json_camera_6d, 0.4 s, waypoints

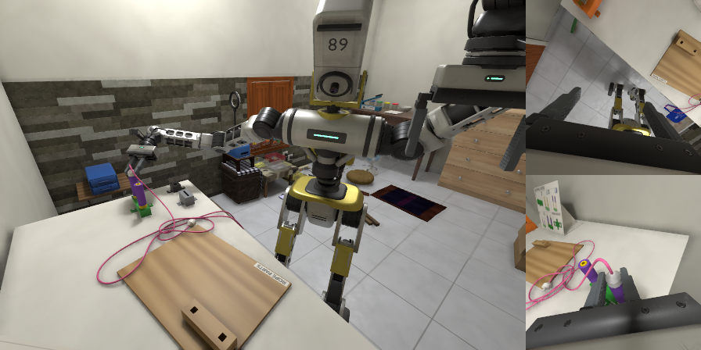R -502 -13 898, -14 78 -61, -99 -8 13, 25. L 292 -31 352, -2 90 43, -90 -20 38, 110. Base. Camera 526, 2 -90 -43
{"right": {"position": [-0.502, -0.013, 0.898], "rotation": [-0.057, -0.618, -0.784, -0.988, -0.078, 0.133], "gripper": 0.025}, "left": {"position": [0.292, -0.031, 0.352], "rotation": [-0.427, 0.382, -0.820, -0.904, -0.201, 0.377], "gripper": 0.110}, "base": [0.000, 0.000, 0.000]}

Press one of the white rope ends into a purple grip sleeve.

{"right": {"position": [-0.502, -0.014, 0.897], "rotation": [-0.057, -0.617, -0.785, -0.988, -0.077, 0.132], "gripper": 0.040}, "left": {"position": [0.292, -0.032, 0.352], "rotation": [-0.427, 0.382, -0.820, -0.904, -0.201, 0.377], "gripper": 0.110}, "base": [0.000, 0.000, 0.000]}
